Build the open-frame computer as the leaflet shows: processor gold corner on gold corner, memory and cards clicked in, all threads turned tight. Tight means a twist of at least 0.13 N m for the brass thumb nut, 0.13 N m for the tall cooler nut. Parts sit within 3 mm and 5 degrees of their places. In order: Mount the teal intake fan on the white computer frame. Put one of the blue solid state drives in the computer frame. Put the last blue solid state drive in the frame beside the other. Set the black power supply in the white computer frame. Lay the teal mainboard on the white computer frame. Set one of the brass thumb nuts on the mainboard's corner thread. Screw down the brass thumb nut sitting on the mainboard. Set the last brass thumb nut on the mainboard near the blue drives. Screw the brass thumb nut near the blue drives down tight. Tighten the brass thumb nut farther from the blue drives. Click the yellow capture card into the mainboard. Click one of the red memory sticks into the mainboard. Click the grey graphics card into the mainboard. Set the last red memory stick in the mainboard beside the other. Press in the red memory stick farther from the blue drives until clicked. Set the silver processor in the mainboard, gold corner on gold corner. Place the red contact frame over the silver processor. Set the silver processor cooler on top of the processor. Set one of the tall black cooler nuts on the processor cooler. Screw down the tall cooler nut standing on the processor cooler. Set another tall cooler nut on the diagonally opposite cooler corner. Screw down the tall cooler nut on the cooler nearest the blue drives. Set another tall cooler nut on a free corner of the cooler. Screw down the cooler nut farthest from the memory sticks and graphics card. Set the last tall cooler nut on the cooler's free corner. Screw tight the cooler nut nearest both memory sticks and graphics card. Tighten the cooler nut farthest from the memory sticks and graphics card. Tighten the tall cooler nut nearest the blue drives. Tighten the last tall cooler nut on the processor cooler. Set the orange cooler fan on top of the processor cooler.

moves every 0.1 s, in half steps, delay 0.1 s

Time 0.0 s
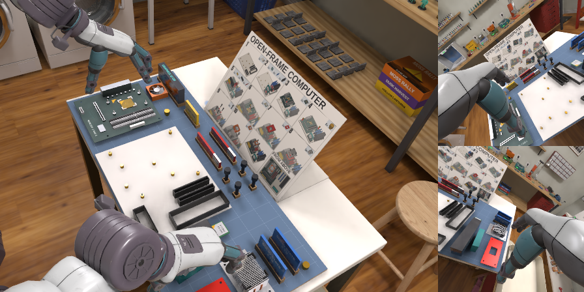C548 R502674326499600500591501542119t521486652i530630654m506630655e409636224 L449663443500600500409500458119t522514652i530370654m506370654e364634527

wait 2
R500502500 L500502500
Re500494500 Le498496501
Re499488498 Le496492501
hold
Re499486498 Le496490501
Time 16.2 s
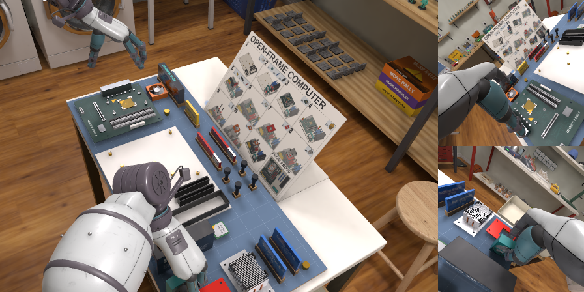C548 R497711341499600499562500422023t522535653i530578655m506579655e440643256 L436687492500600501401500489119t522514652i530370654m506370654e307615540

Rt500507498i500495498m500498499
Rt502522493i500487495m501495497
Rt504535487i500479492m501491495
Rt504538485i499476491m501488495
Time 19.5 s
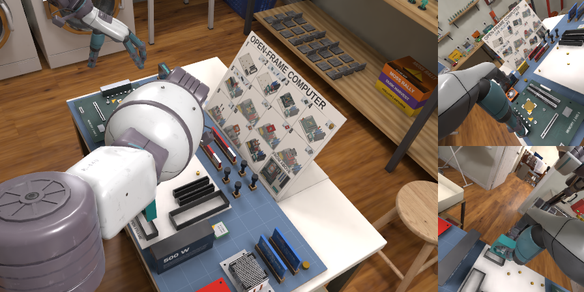C548 R470692381501600499415500447018t521538653i529576654m506577654e463599301 L436687492500600500401500489119t522514652i530370654m506370654e307615540

R500560500
R500534500e502510506
Re502502506
hold
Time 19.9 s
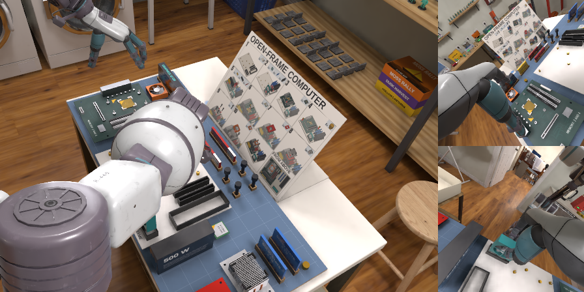C548 R471700381500600500414500448018t522538653i529576654m506577654e463603302 L436687492500600501401500489119t522514652i530370654m506370654e307615540

hold
hold
R500502500
hold
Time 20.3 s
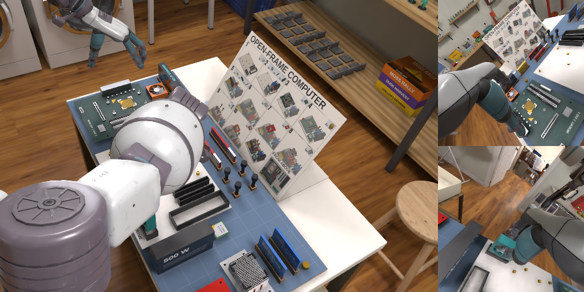C548 R470700381500600500414500448018t522538653i529576654m506577654e463603302 L436687493500600500401500489119t522514652i530370654m506370654e307615540

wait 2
R500500500
R500504500498498501500
R499508498
R500510500
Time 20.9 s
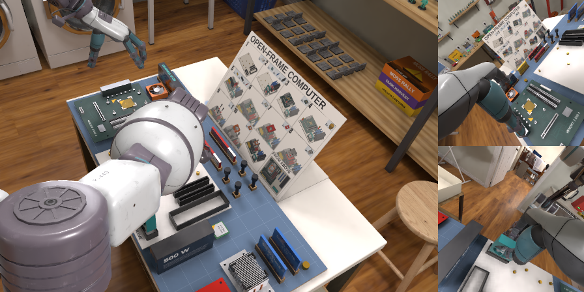C548 R470701381500600499415500447018t522538653i529576654m506577654e463603302 L436687493500600500401500489119t522514652i530370654m506370654e307615540

R500510500
R500510500
R499510498
R500510500
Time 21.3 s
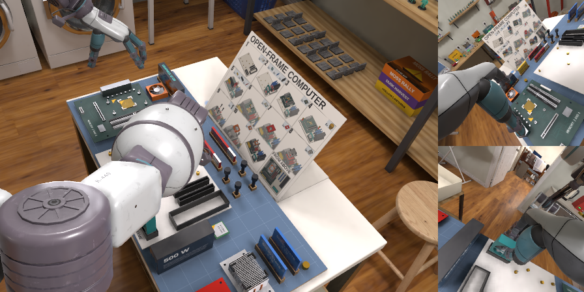C548 R470703381500600499415500447018t522538653i529576654m506577654e463604303 L436687493500600500401500489119t522514652i530370654m506370654e307615540

R500512500
R500512500
R500510500
R500510500
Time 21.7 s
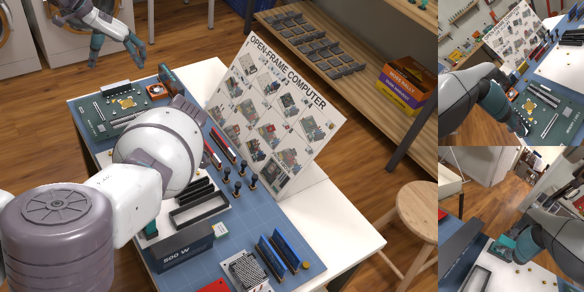C548 R470706381500600499415499448018t522538653i529576654m506577654e464606303 L436687493500600500401500489119t522514652i530370654m506370654e307615540

R500510500
R500510500
R500508500
R500508500
